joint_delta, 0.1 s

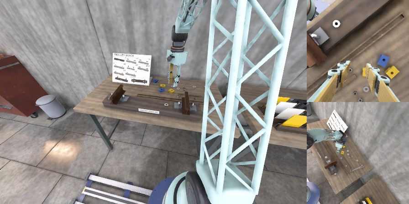R joints 18 26 103 0 53 59, 703 -221 157, -3 0 -100, 97 23 -3, 51. Torso joints 10. Base. Head -20 42. Camera 59 181 597, 70 -25 -67, -34 -94 0

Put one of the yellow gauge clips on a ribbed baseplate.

R485547434502505648500 B500500500
